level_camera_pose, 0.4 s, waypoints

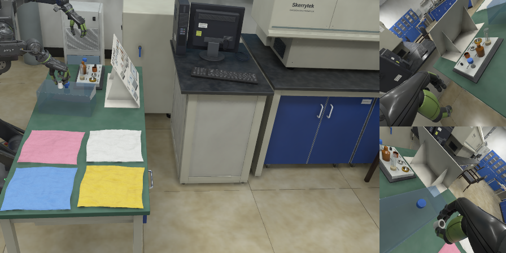R -551 916 1711, -1 100 0, 88 1 47, 15, tips 15 30 124, 24 59 125, 6 61 125, -10 43 56, -22 42 51. L -630 936 2405, 0 100 0, -96 0 28, 42, tips 15 -18 124, 24 -75 125, 6 -76 125, -10 -40 66, -21 -40 59. Base. Camera 1918, 5 55 84, 100 -9 0
R362729678499600500588501547015t500500500i500500500m500500500r500500500l500500500 L343734851500600500404500528042t500500500i500500500m500500500r500500500l500500500 B500500500

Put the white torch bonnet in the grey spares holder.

R374727714499600501571501571001t500511497i500495498m500495498l501499501 L343734851500600500404500528043l500500499
